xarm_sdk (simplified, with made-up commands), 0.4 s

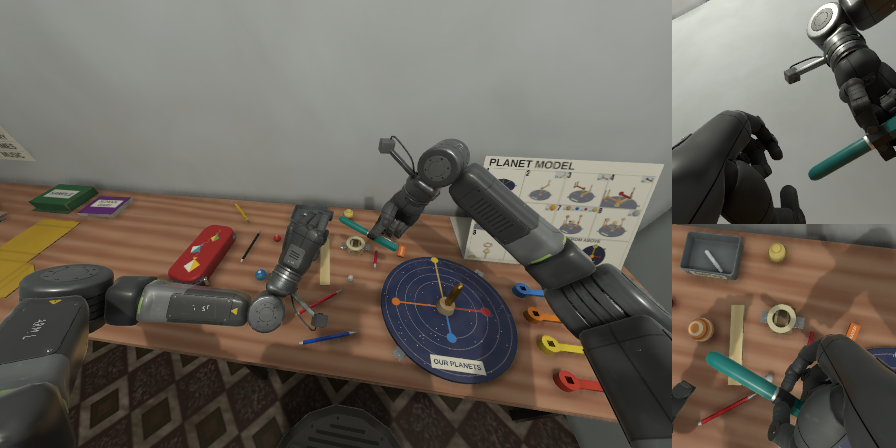R 495 -8 164, -50 53 -68, 76 -10 -64, 4, tips 17 33 108, 19 59 109, 7 45 63, -10 43 56, -21 42 51. L 500 91 196, 94 -28 -17, -10 22 -97, 17, tips 17 -25 106, 17 -69 108, 6 -43 74, -10 -40 66, -21 -39 60. Head 9 38. Camera 138 14 555, 70 12 -70, 15 -99 -2
right.set_servo_cartesian([495.2, -7.6, 163.5, -137.0, -20.9, 64.3])
right.set_gripper_position(35)
right.move_thumb(17.1, 33.1, 107.6)
right.move_index(18.9, 58.7, 108.6)
right.move_middle(6.5, 45.3, 62.7)
right.move_ring(-10.0, 43.4, 56.4)
right.move_little(-21.5, 41.6, 51.3)
left.set_servo_cartesian([500.1, 90.7, 195.7, -99.8, 10.4, -108.4])
left.set_gripper_position(147)
left.move_thumb(17.3, -24.7, 106.2)
left.move_index(17.2, -69.4, 107.9)
left.move_middle(6.5, -43.4, 73.8)
left.move_ring(-9.8, -40.3, 66.1)
left.move_little(-21.5, -39.2, 59.6)
head.move(8.6, 37.7)

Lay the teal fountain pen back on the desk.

right.set_servo_cartesian([496.3, -7.9, 163.4, -137.0, -20.9, 64.3])
right.set_gripper_position(0)
right.move_thumb(21.1, 57.9, 88.8)
right.move_index(22.9, 36.5, 92.3)
right.move_middle(6.5, 45.4, 62.7)
right.move_ring(-10.1, 43.5, 56.0)
right.move_little(-21.0, 41.7, 51.4)
left.set_servo_cartesian([496.6, 104.1, 196.3, -104.2, 7.8, -104.1])
left.move_thumb(17.3, -24.5, 106.2)
left.move_index(17.2, -69.9, 107.1)
left.move_middle(6.5, -43.6, 73.6)
left.move_ring(-9.8, -40.4, 66.2)
left.move_little(-20.9, -38.6, 59.3)
